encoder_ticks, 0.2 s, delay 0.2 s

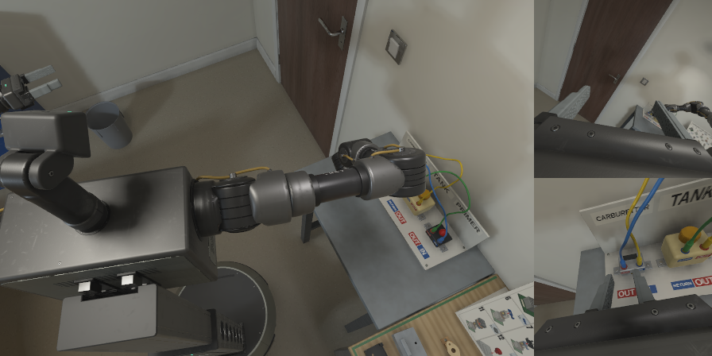R joints 32 85 -78 102 -35 -62 -13, 324 -734 106, 22 -73 -64, -96 -29 1, 33. L joints 44 51 -10 121 -53 9 -78, 535 207 518, 46 -88 -8, -83 -46 31, 110. Torso joints 904. Base. Camera -223 -325 1186, 46 -1 -89, -14 -99 -7
2407,3018,1165,3204,1646,1344,1899,33,2549,2625,1931,3427,1442,2154,1162,110,904,0,0,2048

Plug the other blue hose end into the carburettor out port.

2462,3080,1239,3305,1403,1436,2036,95,2549,2624,1930,3427,1442,2153,1163,110,904,0,0,2048
